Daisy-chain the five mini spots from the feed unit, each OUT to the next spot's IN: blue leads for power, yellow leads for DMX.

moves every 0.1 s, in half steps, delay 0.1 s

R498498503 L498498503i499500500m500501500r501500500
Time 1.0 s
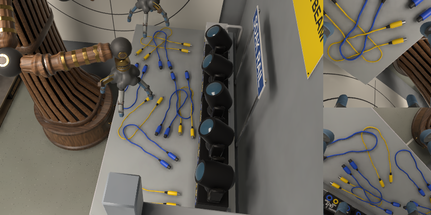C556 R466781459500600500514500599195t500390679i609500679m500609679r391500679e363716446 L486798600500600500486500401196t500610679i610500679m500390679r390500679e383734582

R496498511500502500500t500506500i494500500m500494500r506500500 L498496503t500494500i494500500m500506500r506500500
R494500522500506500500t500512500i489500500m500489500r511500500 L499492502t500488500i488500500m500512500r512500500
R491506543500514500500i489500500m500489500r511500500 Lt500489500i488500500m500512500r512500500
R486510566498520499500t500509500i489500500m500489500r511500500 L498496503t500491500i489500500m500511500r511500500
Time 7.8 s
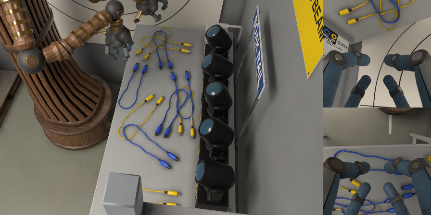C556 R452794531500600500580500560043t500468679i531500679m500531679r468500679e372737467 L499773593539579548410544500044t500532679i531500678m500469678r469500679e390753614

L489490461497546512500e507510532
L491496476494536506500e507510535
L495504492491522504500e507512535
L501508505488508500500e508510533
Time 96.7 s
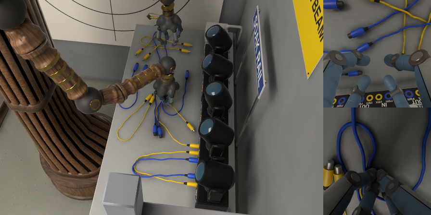C556 R511842494501600499549499413005t500489682i508501683m501513682r493501682e432753429 L517808574509600497452507587044t500532679i531500678m500469678r469500679e419740626

R500482500t500498497i507499499m499499497r495499497
R508464498t500490499i512499495m499506497r486499497
R512456496t500486499i516500496m500511497r481499496
R510458494t500489499m500511499r485500499e522488490
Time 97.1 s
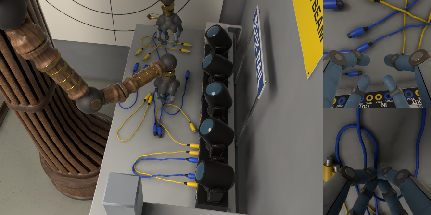C556 R513837495500600500549500413012t500483680i514500679m500515679r487500679e433753429 L517808574509600497452507587044t500532679i531500678m500469678r469500679e419740626

R510466487498494499500r491500500
R512470477497486498500i504500501
R516464461494474499500
R522454443490464497500
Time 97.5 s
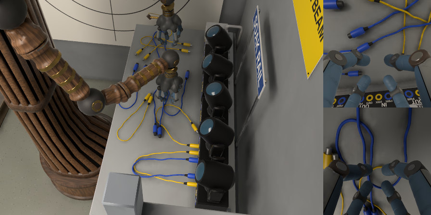C556 R516829491501600498556498417031t500475679i525500679m500525679r475500679e435751426 L517808574509600497452507587044t500532679i531500678m500469678r469500679e419740626

R529454429488458493500
R530466422488454488500e505486445
R532482419491452480500e478498447
R533494417491452476500e439522470
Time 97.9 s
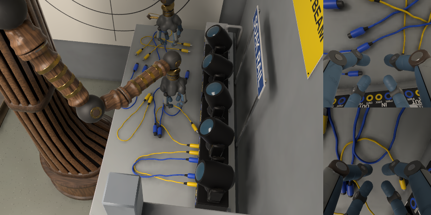C556 R523821475511599492579486441031t500475679i526500679m500525679r474500679e436749416 L517808574509600497452507587044t500532679i531500678m500469678r469500679e419740626

R525500427494456475500e416536497
R522502436498462476500e408538513
R519502444501468475500e412534527
R516502454501474479500e429528532
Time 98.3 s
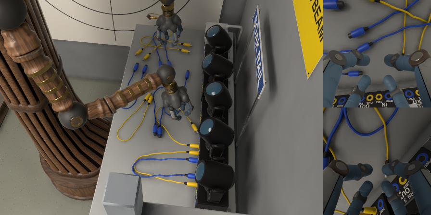C556 R530821460531595496590469469031t500475679i526500679m500525679r474500679e418756413 L517808574509600497452507587044t500532679i531500678m500469678r469500679e419740626

R513502466500482484500e454516522
R506502482e482506508
R500500493499498497500
hold
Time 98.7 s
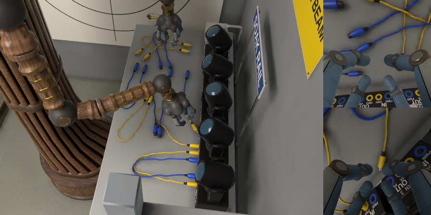C556 R533821455540592501590461479031t500475679i526500679m500525679r474500679e407760418 L517808574509600497452507587044t500532679i531500678m500469678r469500679e419740626

hold
hold
R498502499t500501500m500499500r501500500
R503510502499504497500t500505500i495500500m500495500r505500500
R509522505499510495500
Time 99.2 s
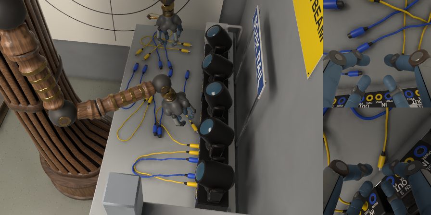C556 R533821455540592501590461479031t500475679i526500679m500525679r474500679e407760418 L517808574509600497452507587044t500532679i531500678m500469678r469500679e419740626

R515536509499514490500t500505500i495500500m500494500r505500500
R522548513498518487500t500502499i498500499m500497499r502500499
R524552514497520486500t500505498i493500497m500493497r507500497
R525550513496518488500t500501499i498500499m500498499r502500499
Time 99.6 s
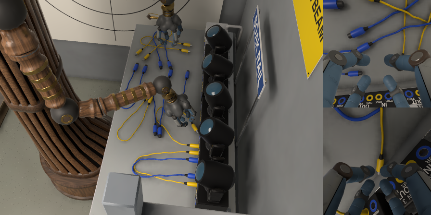C556 R538829456545589495585455471020t500480679i521500679m500519679r479500679e409760421 L517808574509600497452507587044t500532679i531500678m500469678r469500679e419740626

R523544509496512491500t500504498i494500497m500494497r506500497
R520536502500508493500t500506497i491500495m500490495r509500495
R515526498t500508496i488500494m500488493r512500494
R509520496m500491495
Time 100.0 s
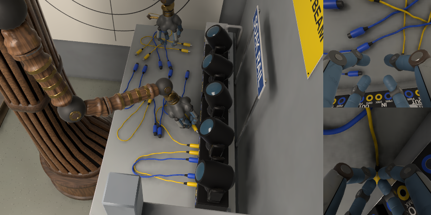C556 R543839458550586488578449463009t500485676i514500676m500513676r486500676e416758422 L517808574509600497452507587044t500532679i531500678m500469678r469500679e419740626

R506512494t500501500i497500499m500497499r503500499e522490490
R500514496t500496503i505500503m500504503r496500503
Rt500500501i500500501m500499500r501501500
Rt500495503i507500505m500508505r494501504
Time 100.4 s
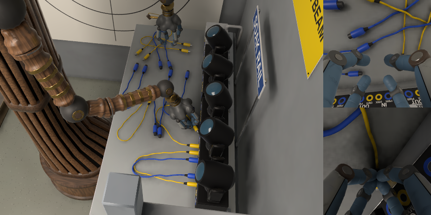C556 R545841458551585488577448463005t500486676i511500674m500511674r488499675e418757421 L516808574509600497452507587044t500532679i531500678m500469678r469500679e419740626

R498512499500500504500i508500505m500509505r494501503
R498512503498500508500i510499506m500510506r494501504
R495512509495496513500i509498505m500509505r497500501
R492510514494490518500i508496504m500509505
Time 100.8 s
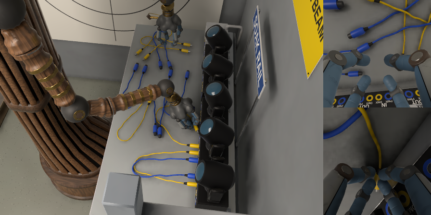C556 R545841459550586487578449464014t500482679i516503677m500515677r482500679e420757421 L517808574509600497452507587044t500532679i531500678m500469678r469500679e419740626

R489510519494484522500i505497503m502506504
R487510522493478524500i505496503
R486510524492474525500i503497502m506499501
R485510521491474527500i502497501m506496499
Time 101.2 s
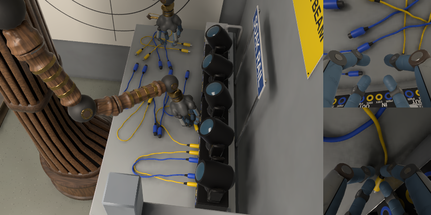C556 R543841463541590486587457475025t500481679i521501681m495525682r481500679e428753419 L517808574509600497452507587044t500532679i531500678m500469678r469500679e419740626

R483510518492474530500m505493497
R481502517493476528500i502496501m502494497
R476500513496476526500m499496498
R473500510497476524500r501500500e539478497
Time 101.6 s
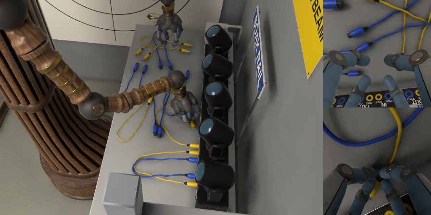C556 R541842467526595486596473495018t500483678i517502679m502521680r481500679e438748420 L517808574508600497452507587044t500532679i531500678m500469678r469500679e419740626

R475500506500478519500t500498501i505494502e531482495
R479500504502482515500t500497500i509494502m499502499r498500500
R485500502504490512500t500497500i511494502m499503499r496500500
R491502504507496511500t500499500i510495502m499502500r497501500
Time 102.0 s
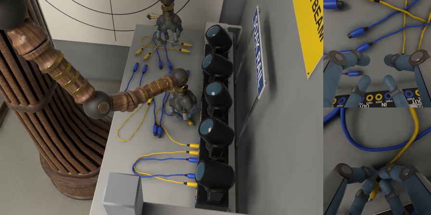C556 R536842469515598488598486511019t500481679i517500678m501519679r482500679e443745418 L517808574509600497452507587044t500532679i531500678m500469678r469500679e419740626

R492504502507498511500t500496500i514496502m499506500r493501500
R493508500507500511500i514497503m499506501r493501501
R494508499508500510500i514497503m499507500r493501500
R497506498508500510500i514498505m498505501r495501501
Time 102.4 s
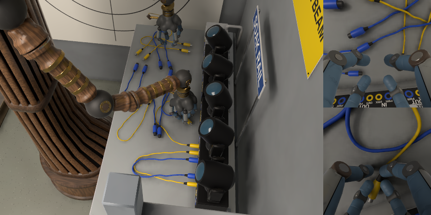C556 R535842470508599493599493512027t500477679i521498676m501523678r476499678e445744419 L517808574509600497452507587044t500532679i531500678m500469678r469500679e419740626

R497508498508500510500t500498500i514498505
R496508500507500509500t500502500i509500504m499502500r500501500
R496506500503498507500t500505500i503502503m500500499r504500500
Rt500505500i502502503m500499500r505500500
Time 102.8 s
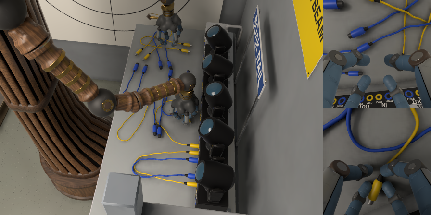C556 R535843469501600499599499511033t500476679i523498676m500528679r472500679e448742419 L517808574509600497452507587044t500532679i531500678m500469678r469500679e419740626

R495506501502500501500t500505500i502501503m501500500r505500500
Rt500505500i501501503r506500500
Rt500505500i501501503r506501500
R495506497t500505500i501501503r506501500
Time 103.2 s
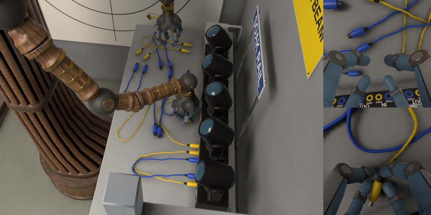C556 R535843470500600500599500511026t500482679i521499676m500528679r476499679e448742419 L517808574509600497452507587044t500532679i531500678m500469678r469500679e419740626

Rt500505500i500501502m499500500r507501499
Rt500505500i504501502r507501499
Rt500505500r508501499
Rt500505500r507501499
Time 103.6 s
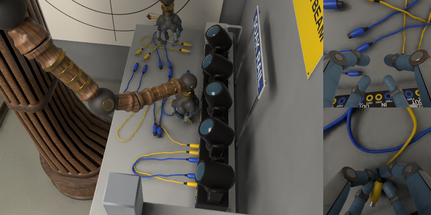C556 R535843470500600500599500511021t500489679i520499677m501529679r481499680e448742419 L517808574509600497452507587044t500532679i531500678m500469678r469500679e419740626

Rt500505500r508501499
Rt500506501r508501499
Rt500506500r509501498
Rr510501498
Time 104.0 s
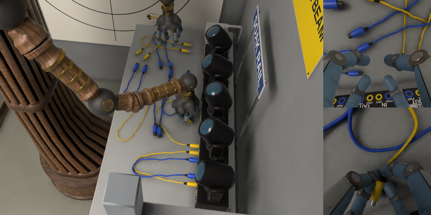C556 R535842469500600500599500511016t500493680i522499677m501530679r484499681e448742419 L517808574509600497452507587044t500532679i531500678m500469678r469500679e419740626

Ri502501501r512501499
hold
Ri501500500m499497499r513501497
Rt500509496i494499498m499492497r514501491
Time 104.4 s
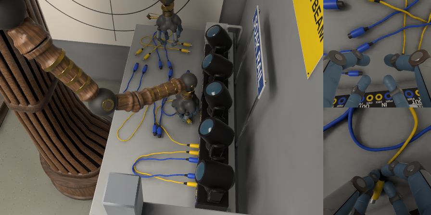C556 R535842469500600499599500511017t500494682i524501679m501530680r487499684e448742419 L517808574509600497452507587044t500532679i531500678m500469678r469500679e419740626

Rt500514493i488499495m499486494r519501487
R493514500i488499495m499486494r520502486
R495502501t500511494i494500497m499490495r517501489
R495486501t500511495i497500498m499489495r519501489
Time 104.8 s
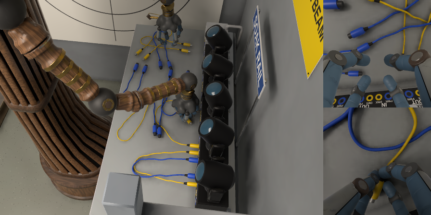C556 R535842469500600499599500511012t500496681i517500676m501528679r487499683e448742419 L517808574509600497452507587044t500532679i531500678m500469678r469500679e419740626

R496470500i496500498m498488495r521500489
R496464500t500512494i495500497m498486494r522500488
R494476499i494500497m498485493r523500487
Rt500513493i493500496m498484493r525500486
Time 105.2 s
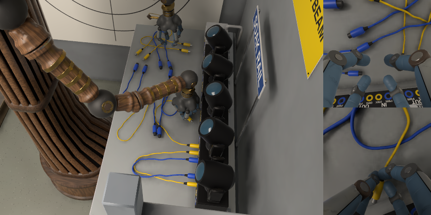C556 R535837470500600500599500511011t500497681i516500675m502528679r486500683e447743417 L517808574509600497452507587044t500532679i531500678m500469678r469500679e419740626

hold
hold
R496490495498494499500t500509495i498500499m498489495r520500489
R492478490499484497500
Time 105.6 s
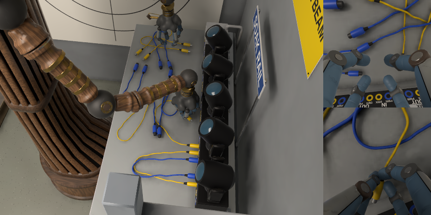C556 R534836470500600500599500511011t500498680i516500675m502528679r487500683e447743417 L517808574509600497452507587044t500532679i531500678m500469678r469500679e419740626

R484466479498466496500e488498465
R478460471497452493500e482498452
R477466465497446493500t500510495i496500498m497488495e476498451
R483480466497446493500t500511494i495500497m497486494r522500488e482496457
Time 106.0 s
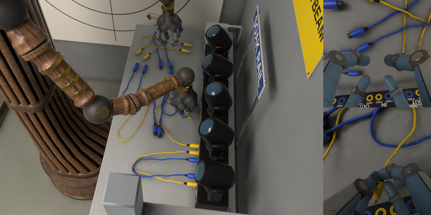C556 R532830466504600498594497535011t500497680i516500675m503528679r486500683e443743410 L517808574509600497452507587044t500532679i531500678m500469678r469500679e419740626

R496498475499460495500t500512493i494500496m497485493r524500486e496492472
R509512485499478497500t500513493i493500496m497484493
R512514491
R509508496t500511495i495500498m498486494r522500488
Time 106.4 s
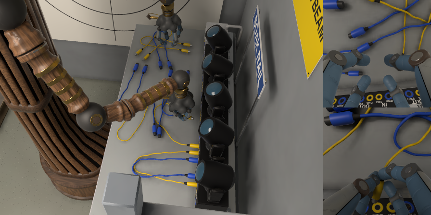C556 R531829461509600499579494561011t500498680i516500675m502528679r487500683e440742403 L517808574509600497452507587044t500532679i531500678m500469678r469500679e419740626

R504502498500500500500t500510495i497500499m498488495r521500489
R498500499t500509495m498489495r520500489
hold
hold
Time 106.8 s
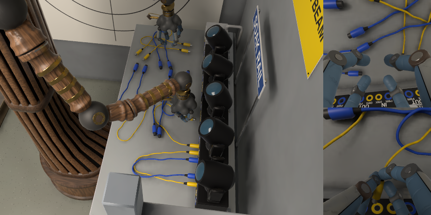C556 R533830460508600499578494562011t500498680i516501676m503528679r486500683e441742404 L517808574509600497452507587044t500532679i531500678m500469678r469500679e419740626

R493502500500510500500
R488506500502522501500
R481508500501534503500t500510495m497488495r521500489
R476510502501544505500t500511494i495499497m497486494r522500487
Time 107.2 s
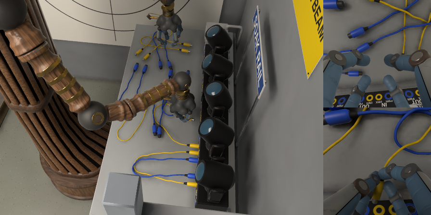C556 R532831461508600499583494555011t500497680i516501676m503528679r486500683e440743405 L517808574509600497452507587044t500532679i531500678m500469678r469500679e419740626

R474512505502548504500t500512493i494499496m497485493r524500486
R476514502502548504500t500513493i493500496m497484493r525500486e486514520
R476514502502546504500
R478516501502542504500
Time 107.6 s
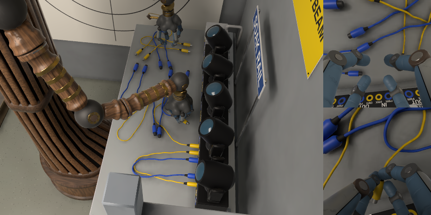C556 R527834461504600498597497523010t500498680i516500675m503528679r487500683e435747409 L517808574509600497452507587044t500532679i531500678m500469678r469500679e419740626

R481520500501534503500
R487524499501526503500
R492524498502518501500
R496520500502510501500
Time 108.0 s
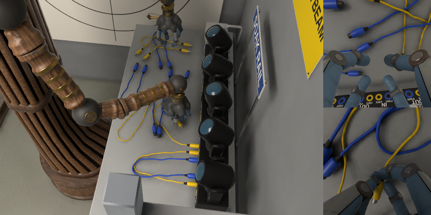C556 R523838462500600499600499495010t500498680i516500675m502528679r486500683e432750413 L517808574509600497452507587044t500532679i531500678m500469678r469500679e419740626

R496514500502504501500t500511495i495499498m497487494r522500488
R498506499500502500500t500507496i498500499m498492496r515500492
R497502498t500502499i499500500m499497499r505500498
Rt500499500i501500500m500501500r499500499
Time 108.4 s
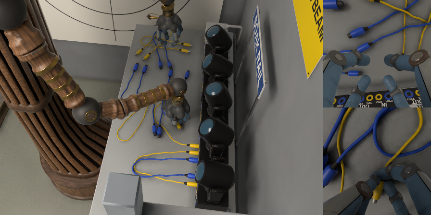C556 R523842462500600500600500490010t500498680i516500675m502528679r486500683e432750415 L517808574509600497452507587044t500532679i531500678m500469678r469500679e419740626

Rt500498500i502500500m500501500r499500499
Rt500498499i503500500m500501500r498500499
Rt500497498i504500500m500502499r498500499
Rt500490501i508500501m499505499r495500498
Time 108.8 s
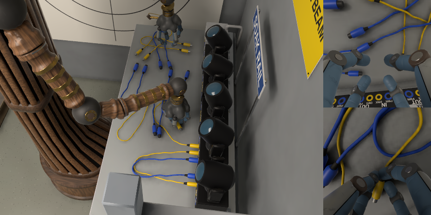C556 R523842462500600499599500490015t500496680i517501675m503530679r484500683e432751415 L517808574509600497452507587044t500532679i531500678m500469678r469500679e419740626

Rt500483499i519499503m498512499r490500497
Rt500478500i529499504m498516500r487500497
Ri528499505m498511501r490500499
R498500499i523499504m499504501r494500500
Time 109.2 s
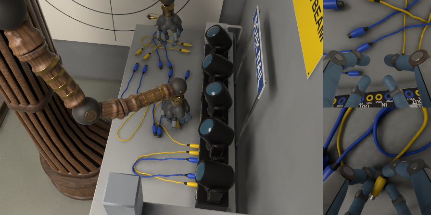C556 R523842462500600499600500490040t500480679i530501676m501540678r476500679e432751415 L517808574509600497452507587044t500532679i531500678m500469678r469500679e419740626

Ri515499503m499498501r498500500
Rm500495500
Ri506499503m500495500
Ri503499503m500495500
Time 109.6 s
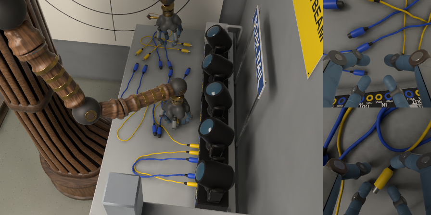C556 R523842462500600500600500490052t500471679i547500678m500543679r471500679e432751415 L517808574509600497452507587044t500532679i531500678m500469678r469500679e419740626

Ri501499503m500495500r501500500
Ri500499502m500495500
Ri499499502m500495500
Ri498499501m500495500
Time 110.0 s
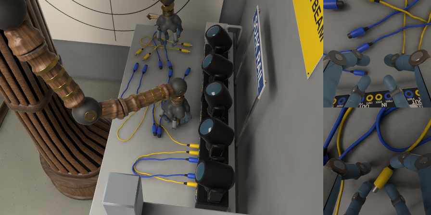C556 R523842462500600500600500490046t500471679i546500680m500537679r471500679e432751415 L517808574509600497452507587044t500532679i531500678m500469678r469500679e419740626

Ri497499501m500495500
Ri496499500m500495500
Ri496499500
Ri496500499
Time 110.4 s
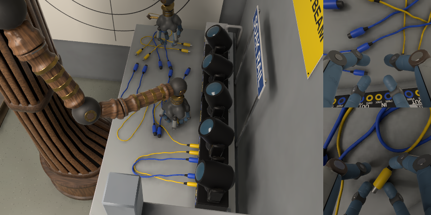C556 R523842462500600500600500490041t500471679i543500680m500531679r471500679e432751415 L517808574509600497452507587044t500532679i531500678m500469678r469500679e419740626

R498502496i496500499
R498500496i496500499
R498490496
R498476496
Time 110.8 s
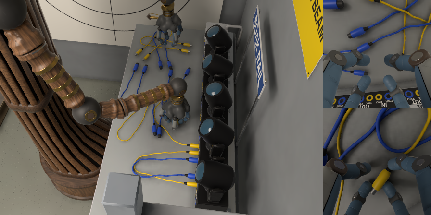C556 R523842462500600500600500490039t500471679i540500679m500529679r471500679e432751415 L517808574509600497452507587044t500532679i531500678m500469678r469500679e419740626

R500458496497506498500e505496491
R504442493493514496500i498500500e506494490
R512430488490522494500e510494494
R515426486486528492500i497500500e516492500
